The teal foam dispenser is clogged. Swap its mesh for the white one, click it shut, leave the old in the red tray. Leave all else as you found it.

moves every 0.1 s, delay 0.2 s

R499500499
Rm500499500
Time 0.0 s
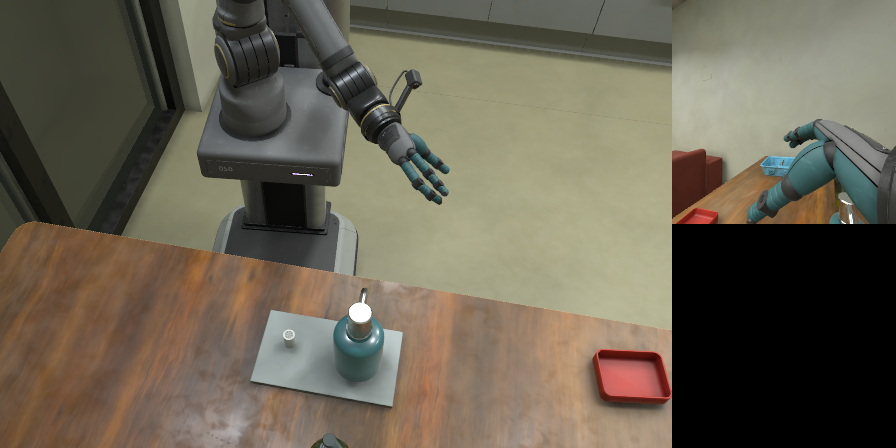C552 R535681414577549458480457412081t513490603i518589604m503590605e457627502

Ri498500500m500484499
Ri496500500m500463488
R499499500i496500500m501452468
Ri497500500m502462462
Rm502482471
Rm501495487
Rm500498494
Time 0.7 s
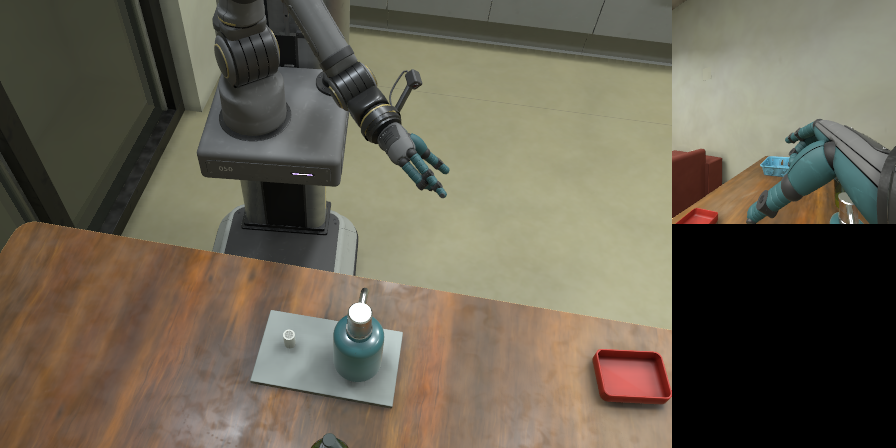C552 R535681414577549458480457412062t513490603i514589604m505539573e457627502

Rm500500496
B500503500
B498512500
B496526500
B494539500
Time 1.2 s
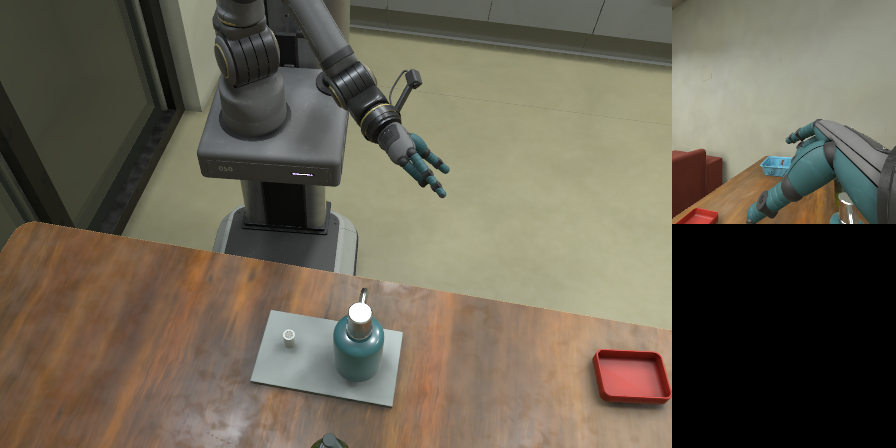C552 R535681414577549458480457412061t513489603i513589604m505537563e458627502

B493550500
B492559500
B491565500
B490569500
B490570500
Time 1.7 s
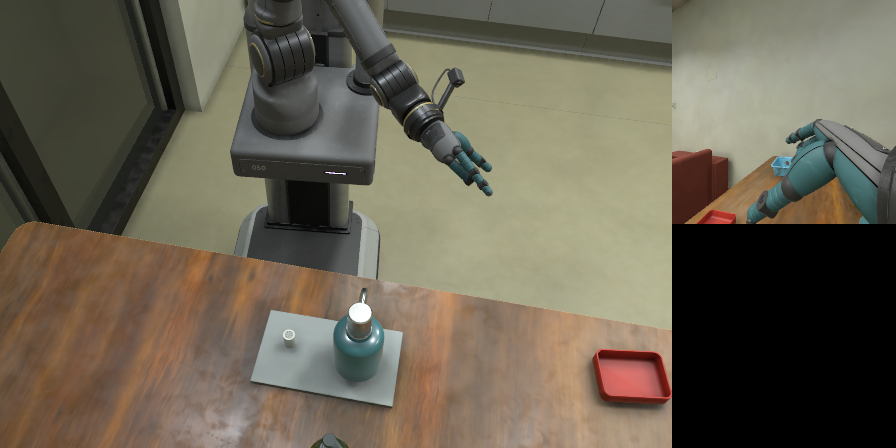C552 R558681415577549458480457412061t513489603i513589604m505537563e484627503

B490568500
B491563500
B492555500
B494545500
B495533500
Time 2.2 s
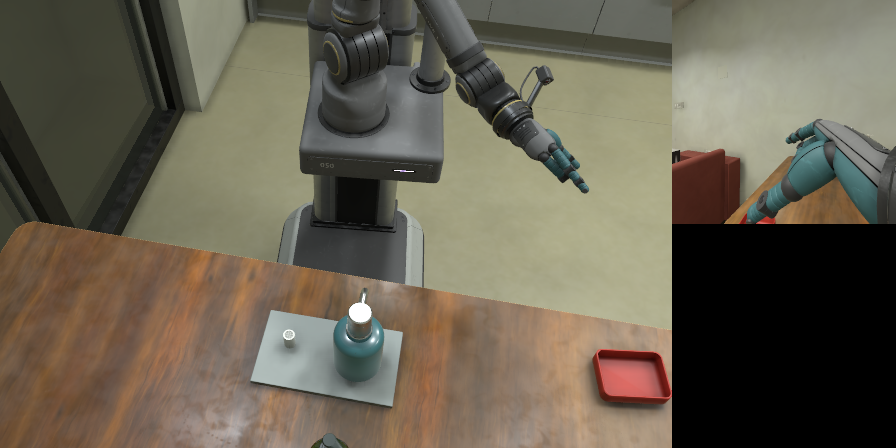C552 R589681417577549458480457412061t513489603i513589604m505537563e511627505

B497520500
hold
hold
hold
hold
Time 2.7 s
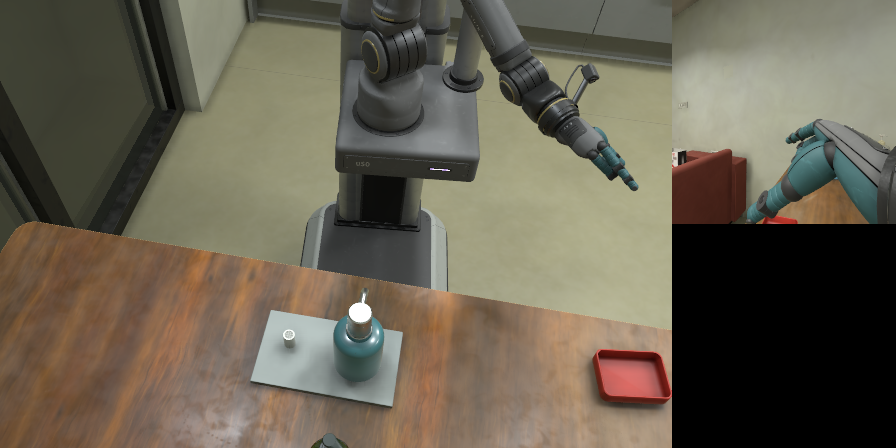C552 R603681418577549458480457412061t513489603i513589604m505537563e526627506

hold
hold
hold
R494501494502505500500t500504501i499496501
R489502487505510499500t500510501i499491501
R478505476507515499500t500511501i500489501
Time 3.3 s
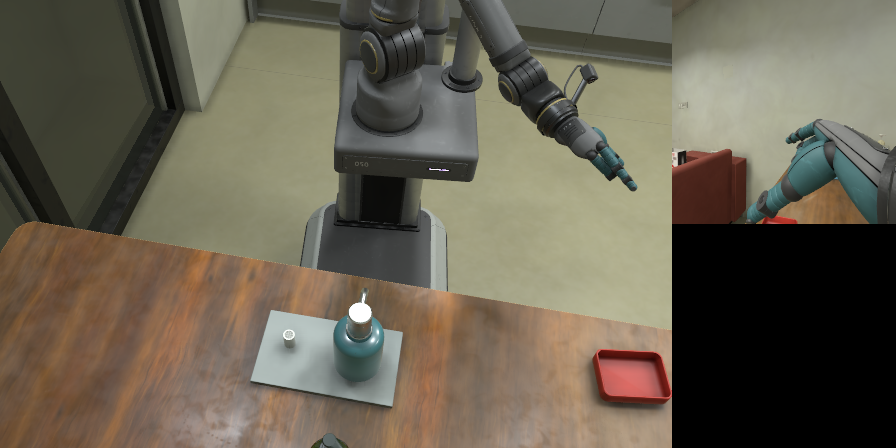C552 R603681418577549458480457412061t513489603i513589604m505537563e526627505

R467508467508518498500t500513500i500487500
R456511462509520499500t500505501i500495501m500500499
R448512461510521499500t501516500i501484500m500500498
R443513464510522499500t500503500i500498500m500499500
R440513467511523498500t500512499i501489499m500500499
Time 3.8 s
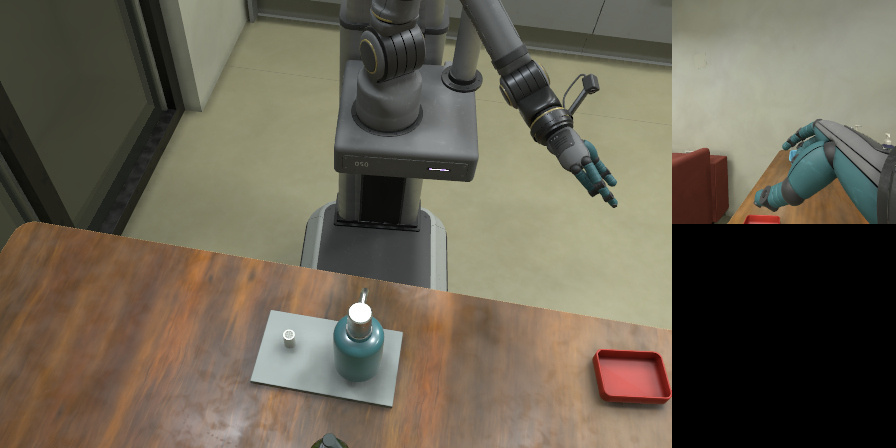C552 R593683407568552448462465414040t513503605i513574606m505537562e527627503

R437513471511524498500t499497499i499505499m500500501
R435513474511525498500
R434513479511525498500t500494500
R433513482512525498500i500503500
R432513485512525499500
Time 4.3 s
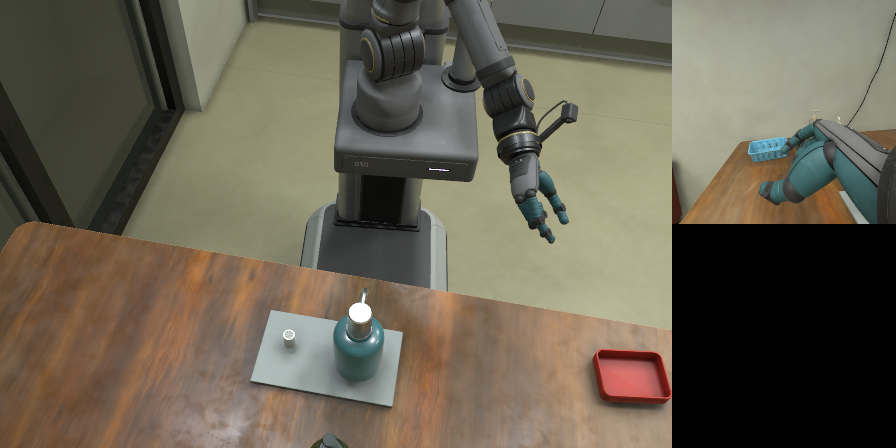C552 R570688396552558438437478426032t513509604i512570605m505537562e526627501

R431513487512526499500
R431513490512526499500
R431512492512526498500
R431512495512525498500
R431512496511524498500
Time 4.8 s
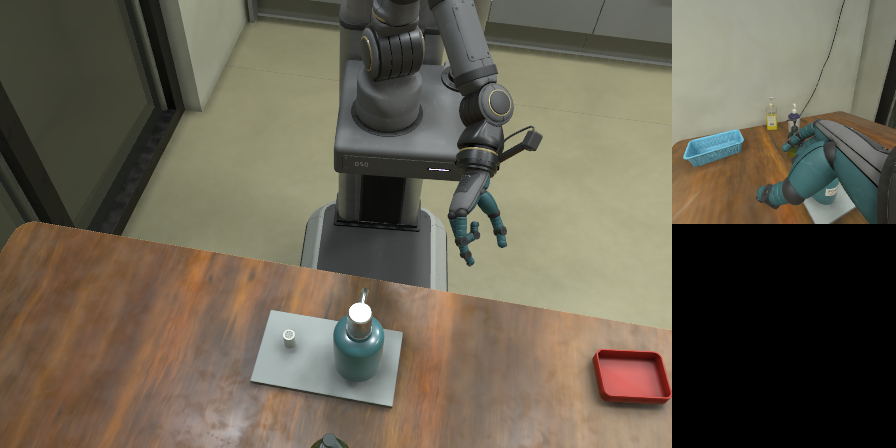C552 R544694390532567434416489447036t513506604i513572605m505537562e525627499

R433512498511523499500
R436511499510523499500
R443510500510522499500
R451508500510521499500
R462506500509520499500
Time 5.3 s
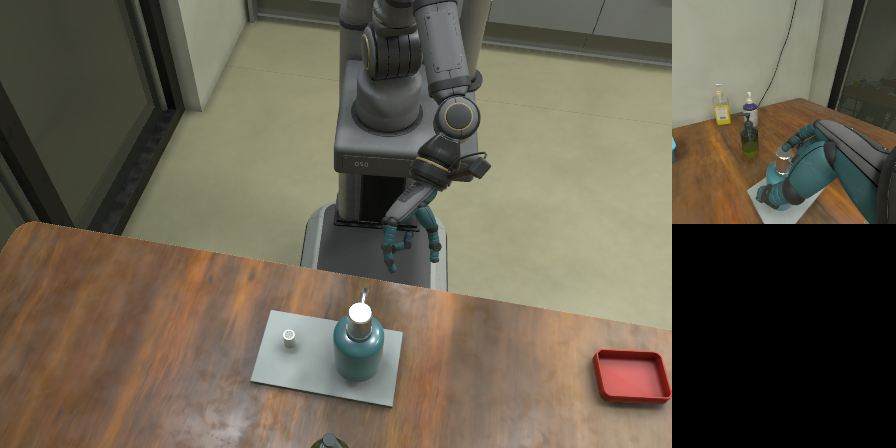C552 R519698389514576437403497474036t513506604i513572605m505537562e524628495

R472504500508518499500
R483503500506513499500
R491501500
hold
hold
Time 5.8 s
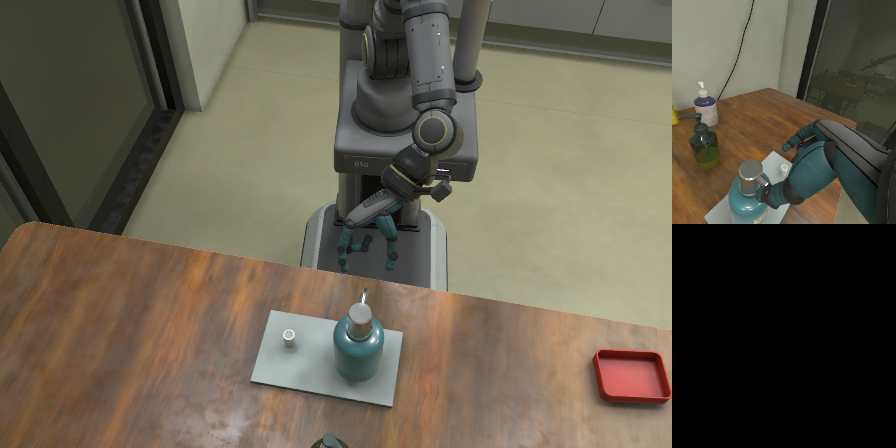C552 R506701390501582443400500497036t513506604i513572605m505537562e524629489

hold
hold
R499507495t500502500i500498500
R498514489
R497524481
R496531476
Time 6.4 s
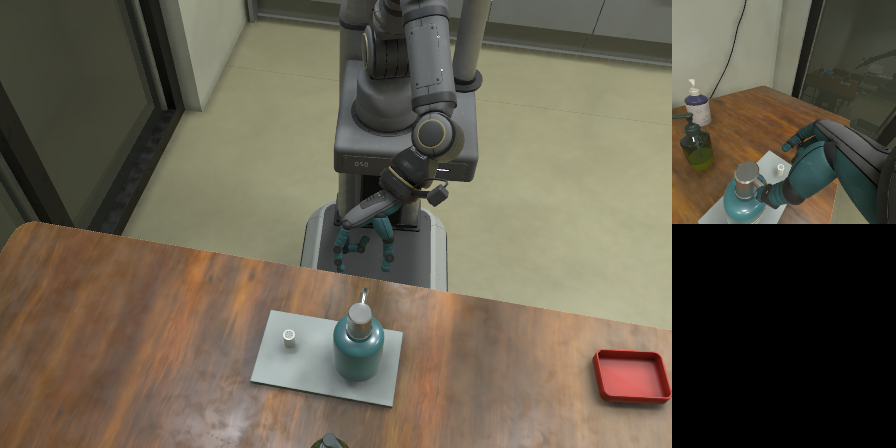C552 R505702389501583444400500499034t513507604i513571605m505537562e524630488

R496533475
R496531476
R497525481
R497518485t500502500i500496500
R498512490t500505500i500494500
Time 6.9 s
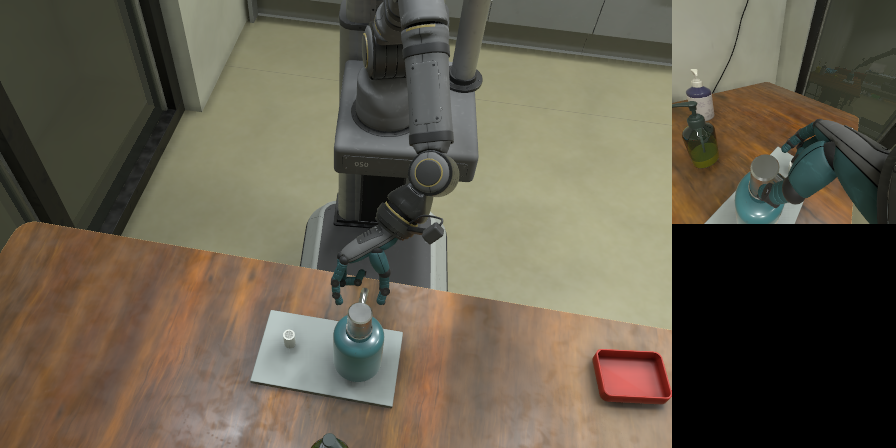C552 R504713380500583444400500499033t513508604i513570605m505537562e525635476

hold
Rt500504500i500495500
R499501499t500504500i500495500
Rt500504500
Rt500499500i500496500
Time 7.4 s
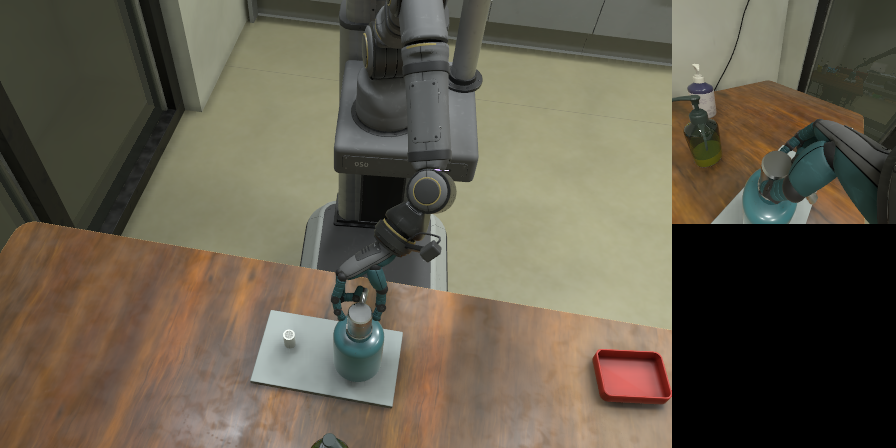C552 R504716378501583444400500499025t513513605i513563605m505537562e525637473

Ri500496500
Rt500501500i500501500
Rt500510499i501494499m500500499
Rt501519497i502486497m500500497
Rt501524495i502479494
Rt501522495i502480494m500500497
Rt502523494i503479493m500500497
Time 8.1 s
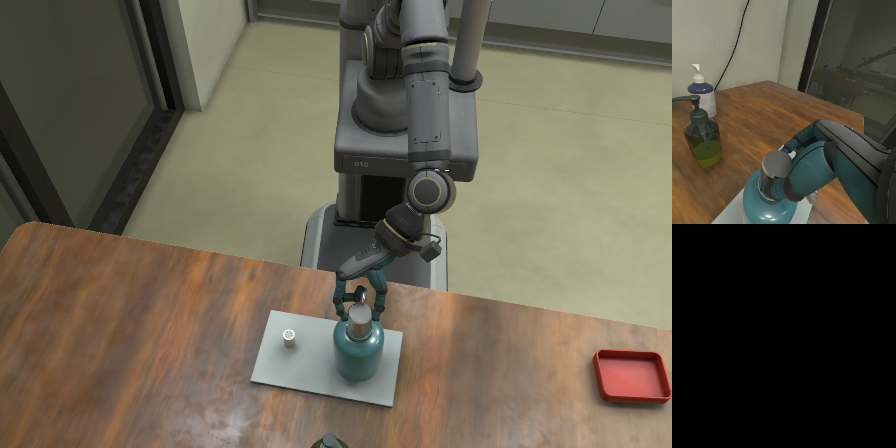C552 R504716378501583444400500499021t513515605i513559605m505537560e525637473

R499499500t502523494
R499497500m500500497
R499496500t501523494
R499495500
R499494500m500500498
R499494500
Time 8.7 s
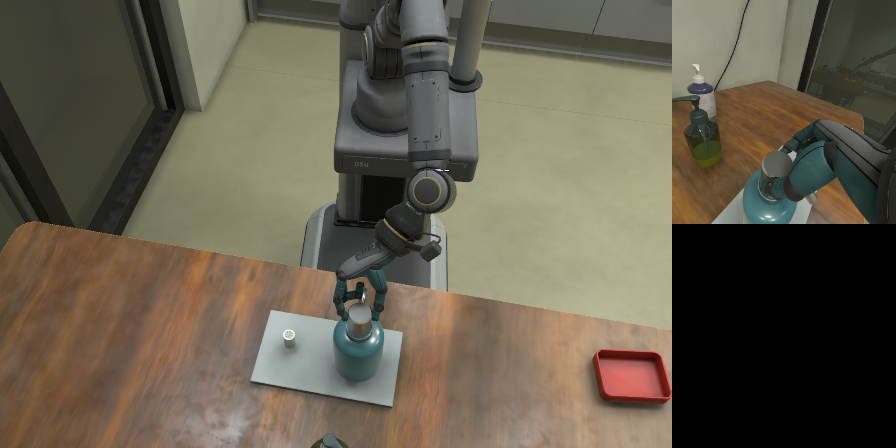C552 R504716378501583444400500499020t513515605i514559605m505537556e525637473

R500493500
R500492500t505523494m500501498
R500491500
R499490501
R499490501
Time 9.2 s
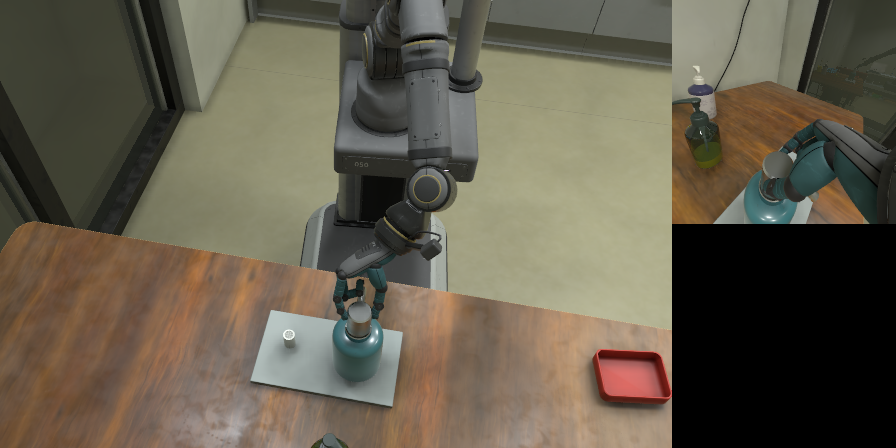C552 R504714377500583444400500499020t511515604i514559605m505537554e525637473

R500489501
R500492500
R500495500
hold
hold
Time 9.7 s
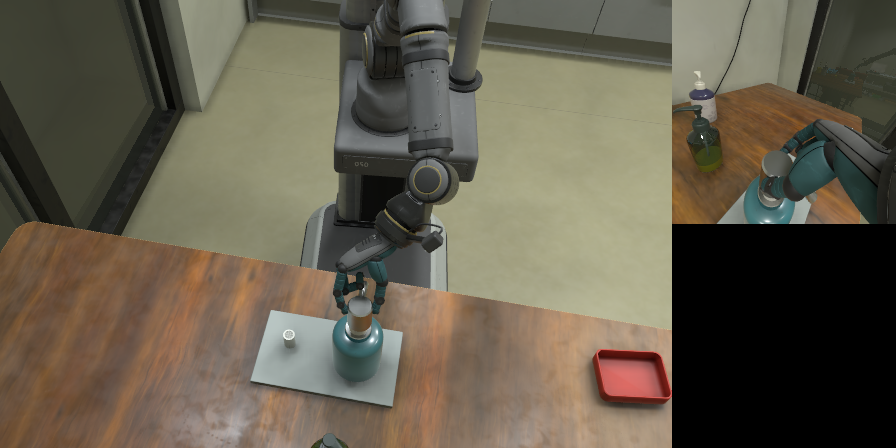C552 R504710378501583444400500499021t514515605i514559605m505538553e525636475

hold
R499491500t502521494i501481494
R497483502t502519495i501482495
R487477512t502518496i501484496
R476479523t502517496i502485496
R466494533t501516497
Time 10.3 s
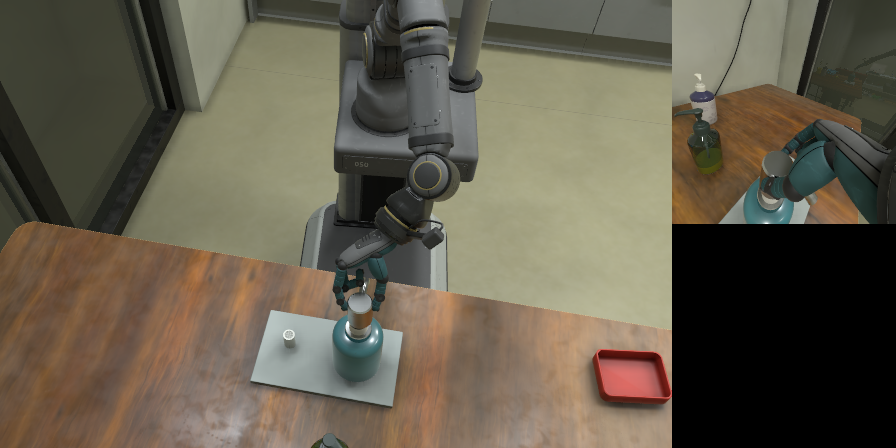C552 R503707378501583444400500499021t514515604i512559605m505538553e524634477

R462513536i503486496
R468537531t500515497
R476554522i502486497
R487564513
R494567506
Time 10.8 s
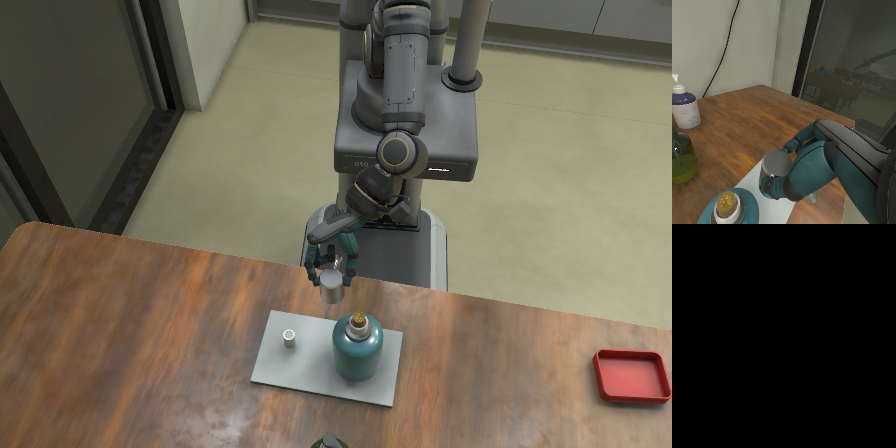C552 R491712390500583444400500499021t514515604i513560605m505538553e522631484

R498564503t500514497
R499559501e509523463
R499551501
R499543501
R500532501
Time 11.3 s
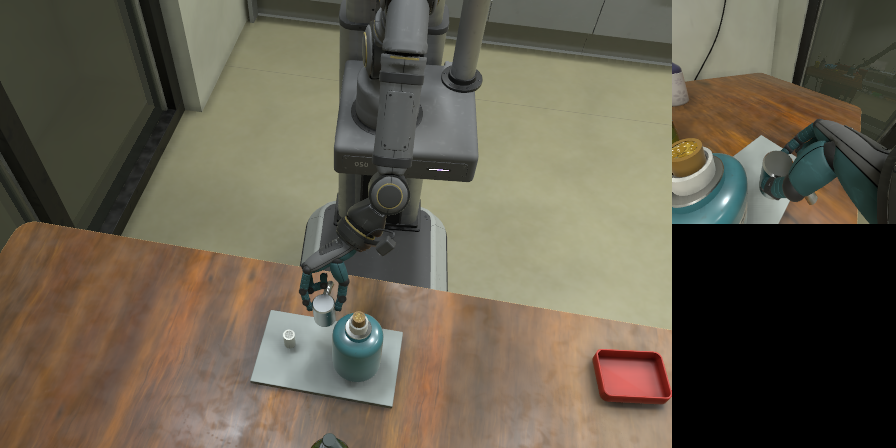C552 R490733391501583444400500499021t514515604i512560605m505538553e523637473

R500524500t500510499i502489498
R500515500t500504500i501496500
R499509500t500499500i500501500
Rt500499500
Rt500498500i499502500
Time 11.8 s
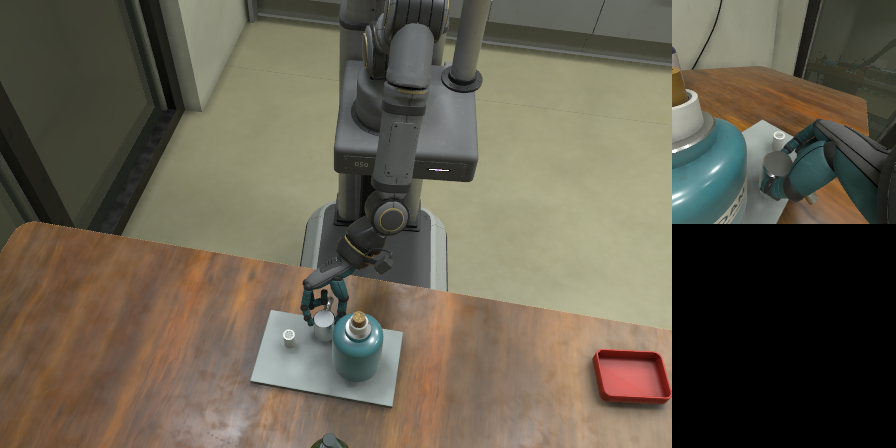C552 R490745391501583444400500499023t513514605i512561606m505538553e525644464

Rt500498500i500503500
Rt500495500i500507500m500500501
Rm500499505
Rt499498500m500498506
R500498500m500499506
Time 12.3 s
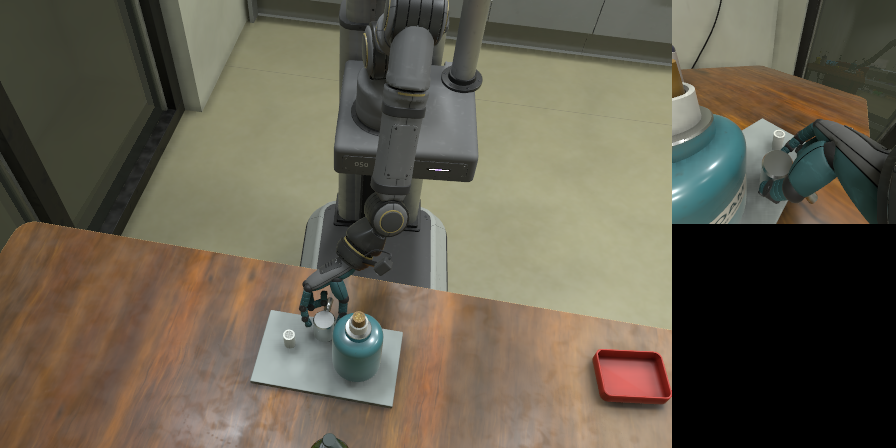C552 R490745391501583444400500499030t513510605i512567606m505538554e525644464

R500490501m500500505
R500479504t500501500
R499462507i501500500m500500503
R499446509t500503500i501497500
R500433511t500505500i501495500
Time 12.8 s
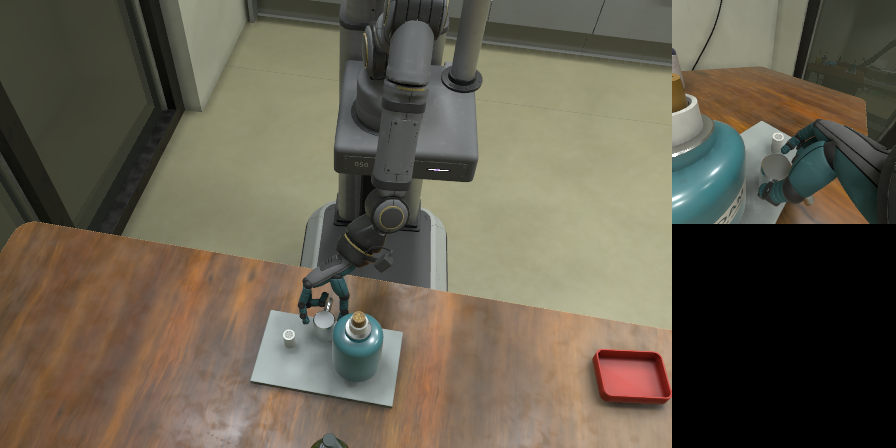C552 R490741392501583444400500499030t513510605i512568606m505537562e524641467

R504427509i500495500
R513429502499500500500t500502500i500498500
R522436492t500506499i500493499m500500499
R530451482t500501500i500498500m500501500
R533468475t500501500i499500500m500501500
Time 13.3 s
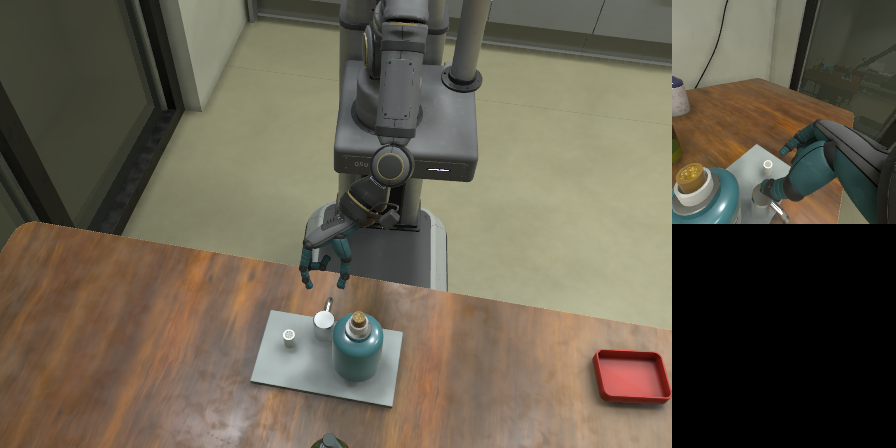C552 R491718395500582443400500499024t513514605i513564606m505536563e523632483

R530483476i500503500m500500501
R524493479
hold
R508499493
Rm500500499
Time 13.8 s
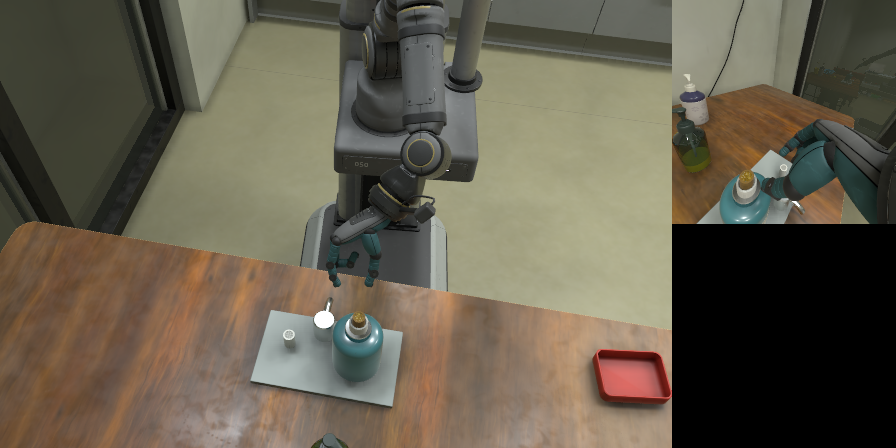C552 R502707387500582443400500499022t513515605i513563605m505537563e524631484

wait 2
R499500499
R499501499t500501500i500498500
R499508494t500505500i500496500
R499515489t500501500i500499500
R499523484t500505499i500497499
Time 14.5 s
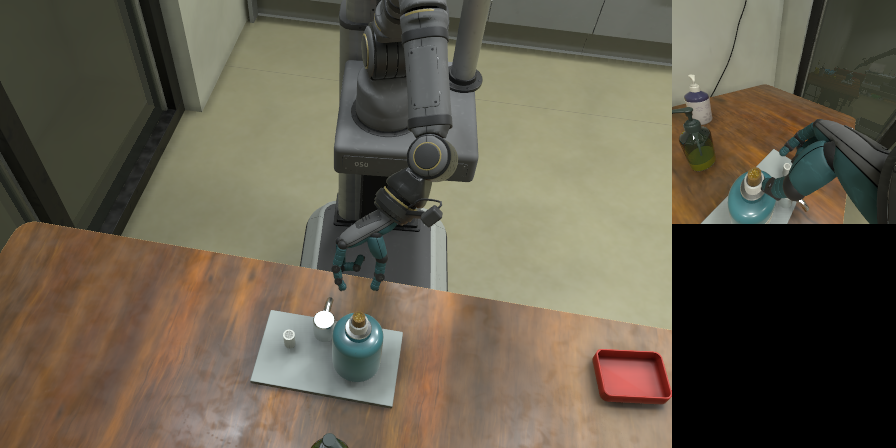C552 R504707386500582443400500499021t513516605i513563605m505537562e525632483

R498527481t500499500i500501500
R498525482
R498521486t500501501i500500501
R499514490t500504500i500496500
R499508494t500505500
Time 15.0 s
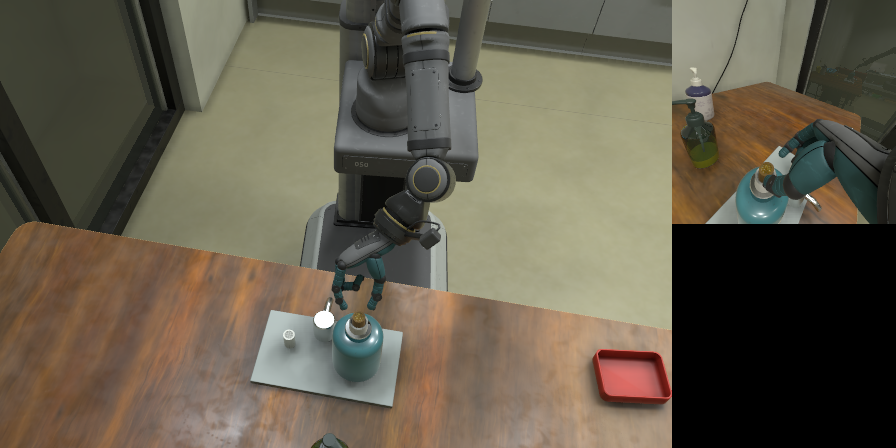C552 R503716380500582443400500499019t513518604i513561605m505537562e526637474

Rt500506500i500495500
Rt500505500i500496500
Rt500499500i500496500
Ri500495500
Ri500496500
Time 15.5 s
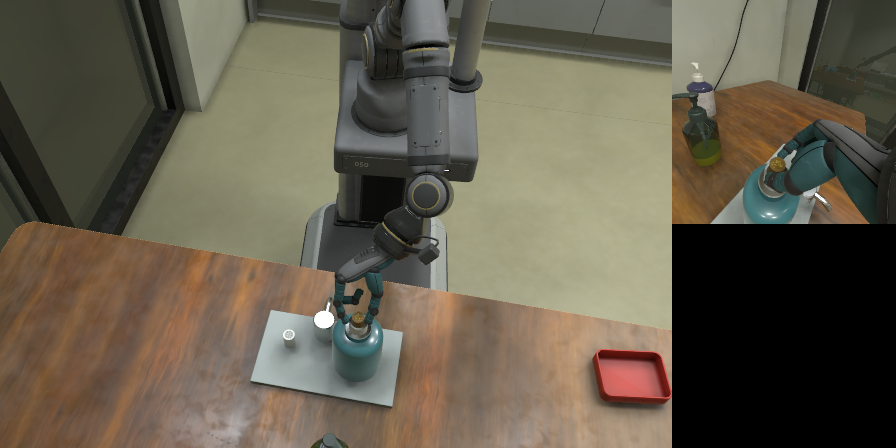C552 R503718378500582443400500499010t513523605i513556605m505537562e526638472

Ri500496500
R500500500i500495500
Rt500501500i500495500
R500499500t500505499i500497499
R500494500t501511497i501493497m500500498
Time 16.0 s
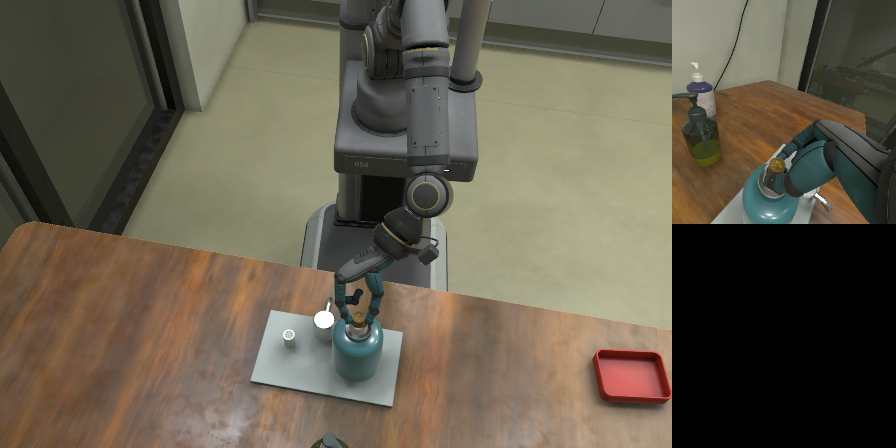C552 R503718378500582443400500499011t513520605i513551606m505537562e526638472

R500486500t501516496i502489495m500500497
R503475500i502488495
R509467499i502487495m500500497
R527471497499496499500m500500497
R546481495499492499500
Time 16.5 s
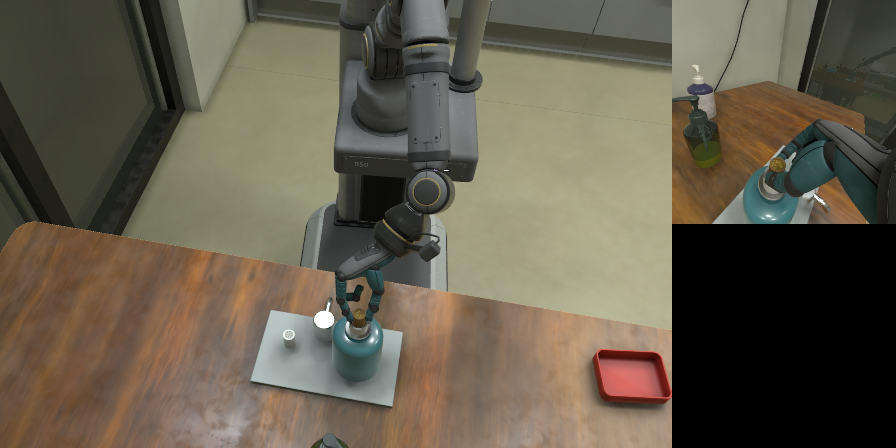C552 R504714378500582443400500499008t513523604i513550605m505537559e526636474

R562493494500488500500m500500497
R571500493500485500500
R575504493500484500500
R576505493499482499500m500500498
R577506493499481499500
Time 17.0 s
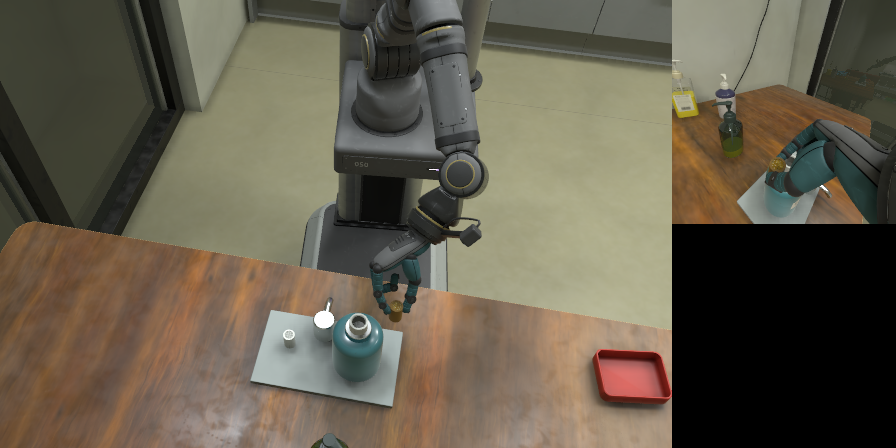C552 R523709376507582443401500487008t512523604i513550605m506537556e529636475

R576506493499480499500
R577506493499480499500m500501498
R576505493499479499500
R576505493499479499500e520512490
R576506493500478499500e521514489
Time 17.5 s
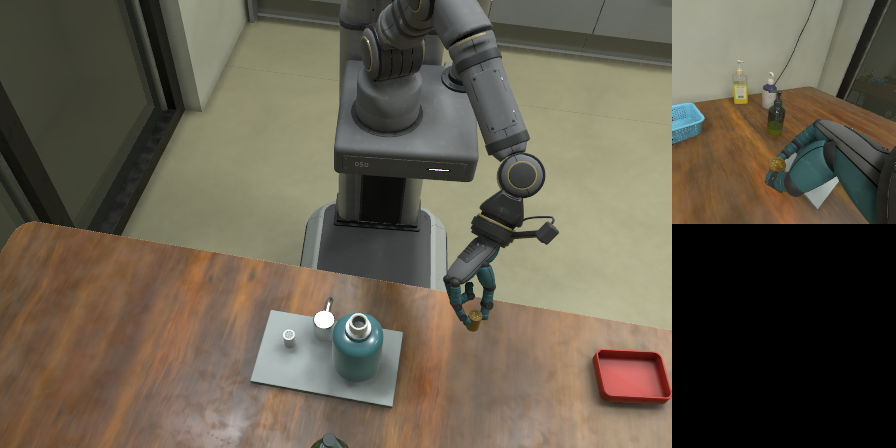C552 R552711373521581446407500464008t512523604i513550605m506538553e535639472

R577506492500478499500
R576506492499478499500
R576507492499478499500
R575508492499478499500
R575514493499479499500
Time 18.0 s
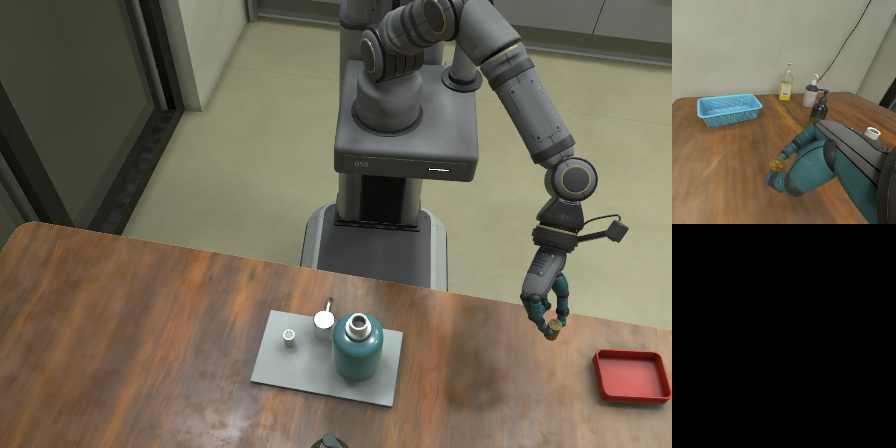C552 R581713370536581454420501439008t512523604i513550605m506538552e543645467

R571521492499479499500
R565532493499480499500
R555541494499480499500
R541547495499481499500
R527547496499482499500
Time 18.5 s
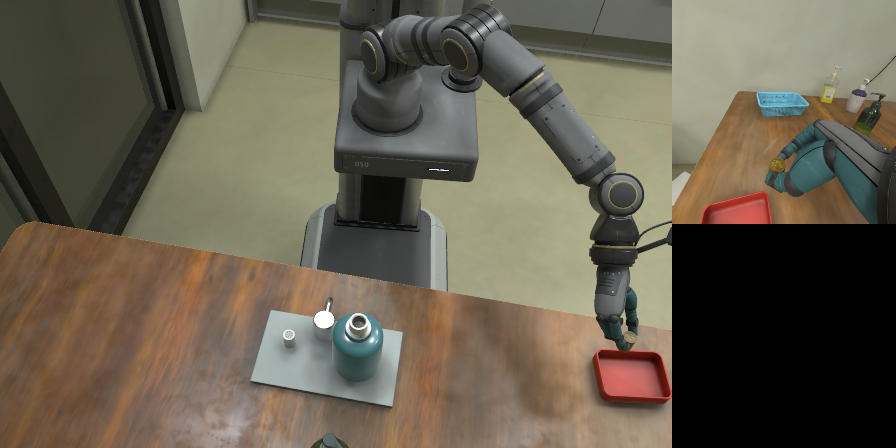C552 R609721368547581465439501420008t512523604i513550605m506538552e551659460

R514540497499483499500
R505531498499485499500
R501520499499489499500
hold
hold
